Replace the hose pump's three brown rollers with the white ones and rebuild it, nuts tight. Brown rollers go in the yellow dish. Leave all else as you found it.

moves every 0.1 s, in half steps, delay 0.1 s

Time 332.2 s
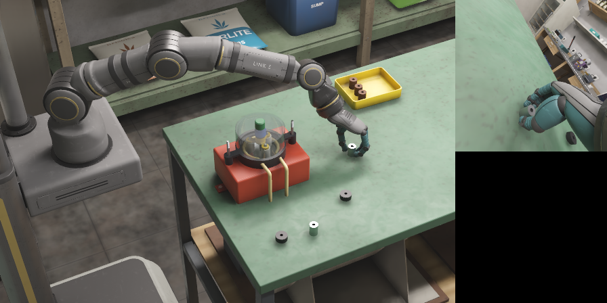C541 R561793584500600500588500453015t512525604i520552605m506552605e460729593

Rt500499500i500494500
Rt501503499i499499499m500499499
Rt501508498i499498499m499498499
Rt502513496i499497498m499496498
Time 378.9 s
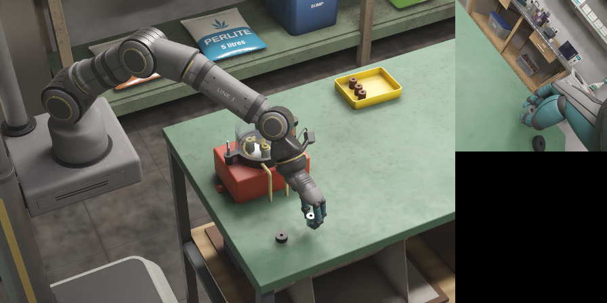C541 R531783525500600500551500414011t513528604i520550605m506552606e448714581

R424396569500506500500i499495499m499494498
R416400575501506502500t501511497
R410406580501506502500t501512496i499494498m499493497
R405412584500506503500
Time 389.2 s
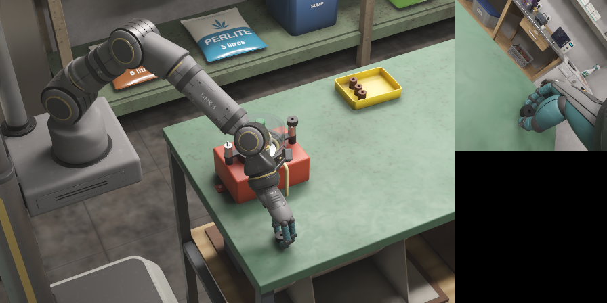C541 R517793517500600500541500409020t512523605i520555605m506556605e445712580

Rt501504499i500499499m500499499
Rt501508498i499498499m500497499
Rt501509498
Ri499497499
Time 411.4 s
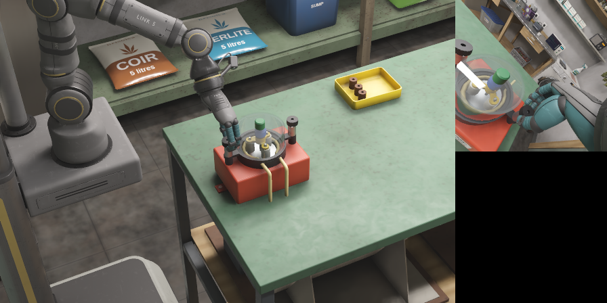C541 R491763560500600500542500409025t516522604i520559605m505559605e404691595

Rt498501500
Rt497500500
R500500500500492500500t497499500i500501500m500501500
R500500500500468500500t497498500
R500500500500444500500t497498500
R502498499500428500500t499497500m500501500
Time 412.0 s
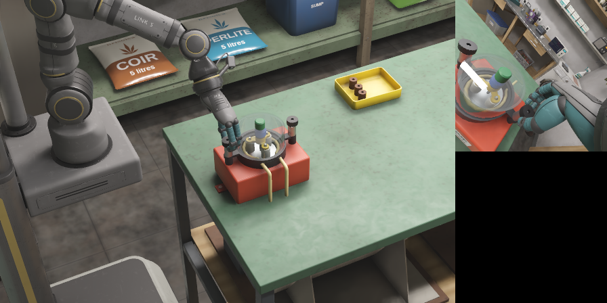C541 R491763560500600500553500415027t513521604i520560605m505560605e401691595

R502498499500428500500
R502498499500448500500
hold
hold
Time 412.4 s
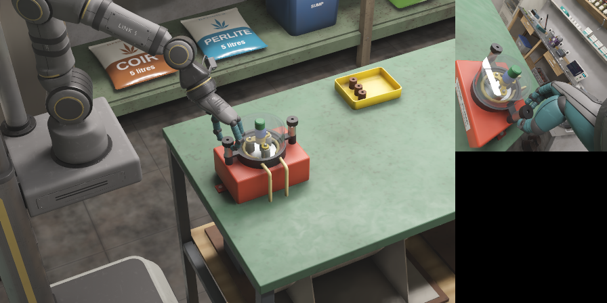C541 R491763560500600500578500437030t512518604i520560605m506561605e397691593

Rt500504500i500496500m500496500
Rt500505500i500494500m500495500
Rt500505500m500495500
Rt500504500i500494500m500495500
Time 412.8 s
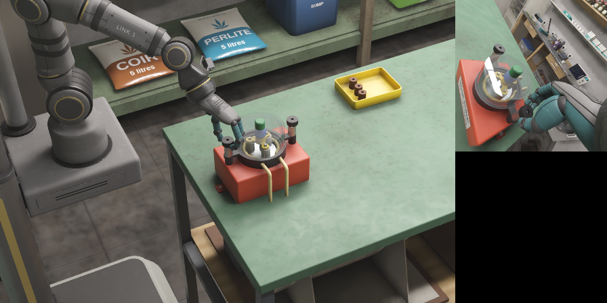C541 R491763560500600500578500438022t513522604i520556606m505556605e397691593

Rt500499500i500499500m500495500
Rt500502499i500498499m500499499
Rt501513496i499493497m500495497
Rt502522493i498489497m499491496
Rt502520494
Ri498490497
R503500500500504500500t502520493i499489496
R503500500500518500500
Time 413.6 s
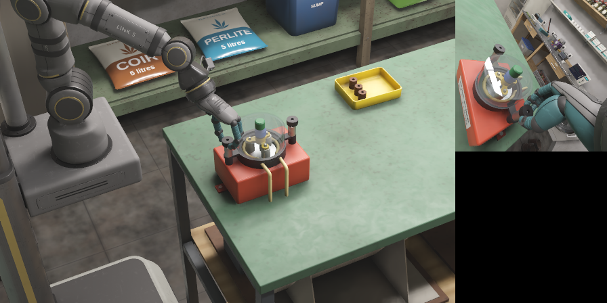C541 R491763560500600500578500437017t513524604i520554605m505553605e397691593

R503500500500532500500m500491496
R503500500500542500500t502521492i498489496
R502500499500546500500t503522492
R502500499500548500500
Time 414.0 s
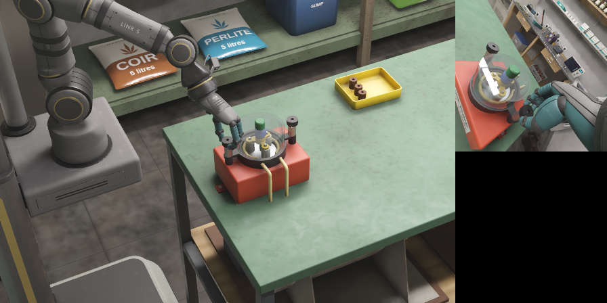C541 R491763560500600501566500425017t511524604i521553605m505553605e399691594

R502500499498548501500t504523492i497489496m500490496
R502500499498548501500t504523491i497488496
R500500500498550501500t505524491
R500500500500550500500
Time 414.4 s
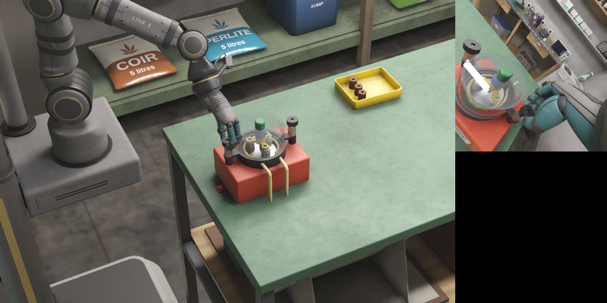C541 R491763560500600500541500409017t511524604i520553605m505553605e404691595

R500500500500550500500t505525490m500489495
R501500502500548500500i498487495
R503500500500548500500t504526490i498486495
R503500500500548500500
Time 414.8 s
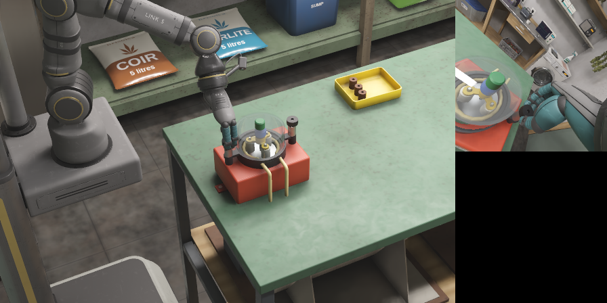C541 R491763560500600500518500402017t512524604i520553605m506553605e410692596

R503500500500548500500m499488495
R500500500500548500500
R500500500500548500500
R500500500500548500500t507526489
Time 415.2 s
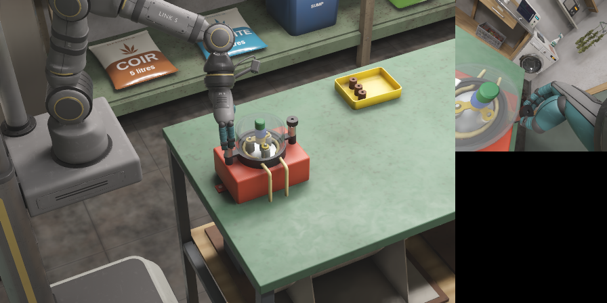C541 R491763560500600500488500401016t510524604i521553605m506554605e417693597

R500500500500544500500
R500500500500530500500
hold
hold
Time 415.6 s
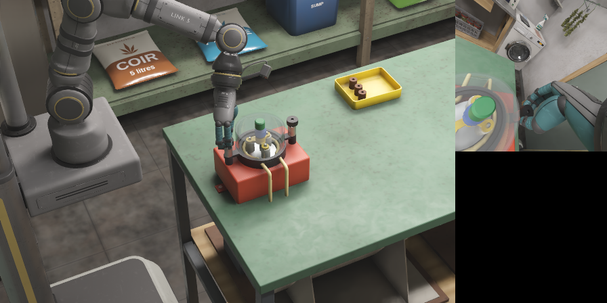C541 R491763560500600500470500405016t511524604i521553605m506554605e421694598

hold
hold
hold
Rt508526489
hold
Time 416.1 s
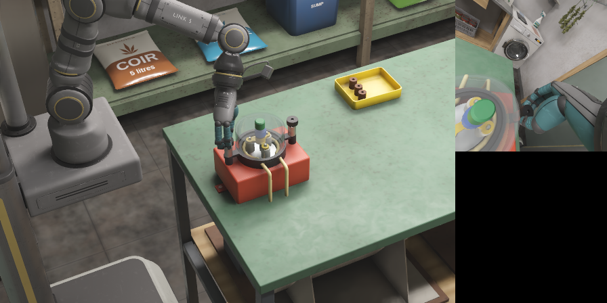C541 R491763560500600500469500405016t512524604i521553605m506554605e422694598

hold
Rt505518494i498491497m499492497
Rt500504499i499498499m500498499
Rt499499500i500501500m500501500
Rt500499500i500501500m500501500
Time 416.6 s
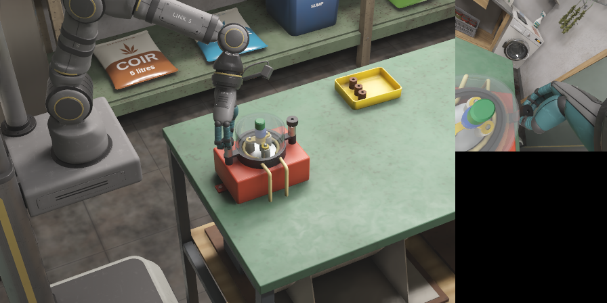C541 R491763560500600500469500405020t511522604i521554605m506555605e422694598

Rt500499500i500502500m500502500
Rt501498500i500502500m500502500
Rt501495500i500506500m500506500
Rt501496500m500504500
Ri499503500
hold
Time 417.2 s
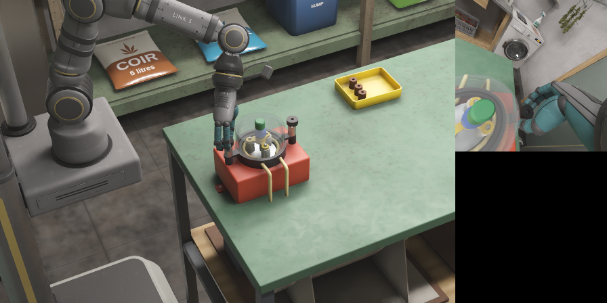C541 R491763560500600500469500405030t512518604i521561605m506560605e422694598

R500500500500492500500t501500500
R500500500500460500500
R500500500500428500500
R500498500500404500500
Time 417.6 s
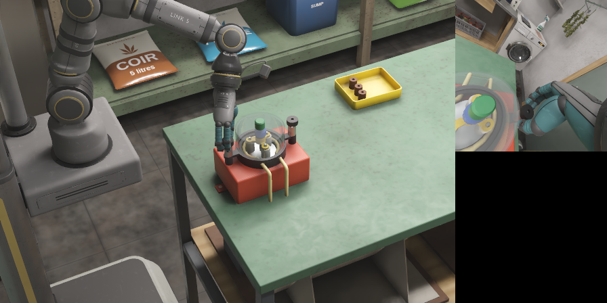C541 R491763560500600500492500400030t513518604i520560605m506560605e417693597

R500498500498396501500
R500498500498392501500
R500500500500392500500
R501500502500390500500
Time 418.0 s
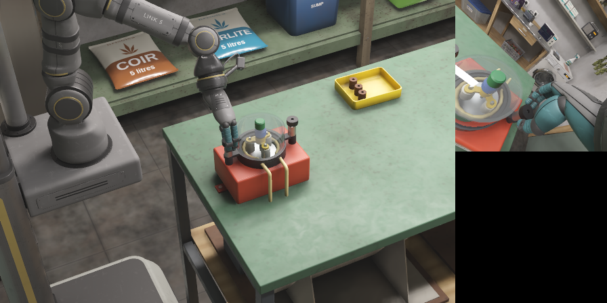C541 R490763560499600500543501410030t513518604i520560605m506560605e404691595

R502498499499400498500
R502498499499430498500
hold
hold
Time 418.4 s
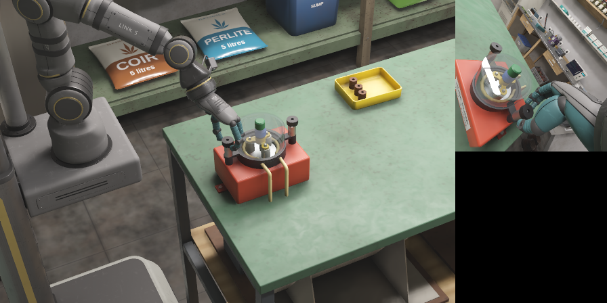C541 R490763560500600500577500436030t513518604i520560605m506560605e397691594

hold
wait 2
Ri500499500m500499500
Rt500504500i500495500m500495500
hold
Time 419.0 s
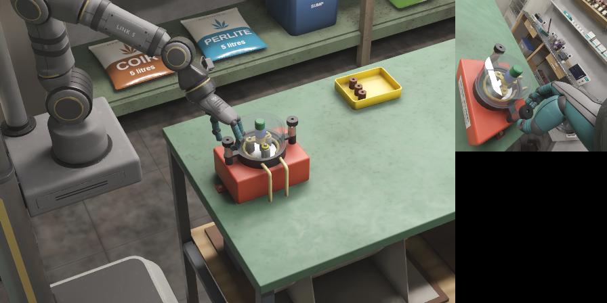C541 R490763560500600500578500438028t513518604i520559605m506559605e397691593

Rt500504500i500495500m500495500
Rt500504500i500495500m500495500
Ri500499500m500499500
Rt500501500i500498499m500498499
Rt501512497i499493498m499494497
Rt502522492i498488496m499488495
Rt502526489i498486495m499487494
Rt502525490i498486495
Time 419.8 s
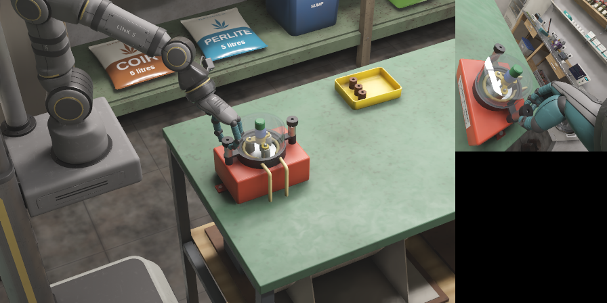C541 R490763560500600500578500438017t514525604i520554605m505553605e397691593

Rt502525490i498485495m500487495
hold
R503498500500510500500
R503500500500526500500
R501500502500538500500
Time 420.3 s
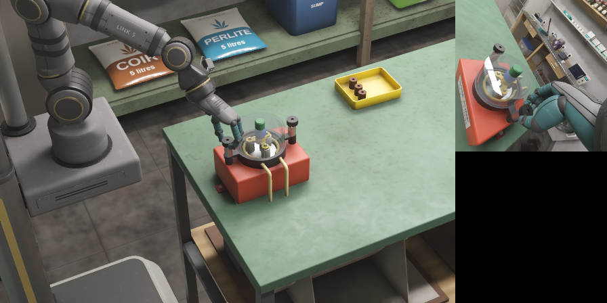C541 R490763560500600500575500434017t513524604i521553605m506553605e397691594

R501500502500546500500
R500500500500548500500
R500500500500548500500
R500500500500548500500
